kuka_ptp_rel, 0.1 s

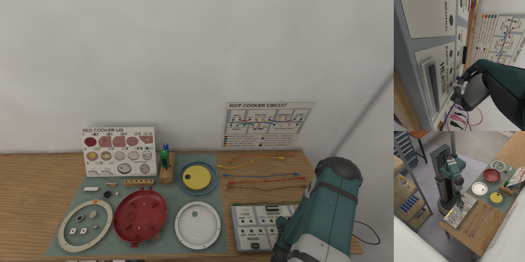R joints 30 73 132 -85 -64, 398 -219 45, 21 -74 -64, 96 28 0, 0, tips 18 35 107, 18 56 109, 7 45 62. Torso joints 780. Base. Camera 24 181 940, 74 8 -66, 10 -99 0

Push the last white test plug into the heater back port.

PTP_REL {A1 0.03, A2 0.63, A3 -0.53, A4 -0.09, A5 -0.01}
GRIP(0.0)
SET_thumb({thumb_x -0.2, thumb_y 1.1, thumb_z 0.0})
